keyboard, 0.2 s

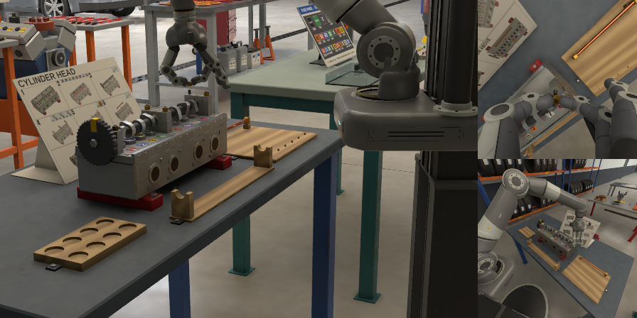R -140 397 2056, 5 100 2, 96 -5 28, 8, tips 0 -19 157, 30 95 176, 0 13 159, -30 94 176. Base. Camera 614, 0 29 96, 100 1 0

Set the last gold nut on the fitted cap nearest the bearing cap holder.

> f4 q1 x8
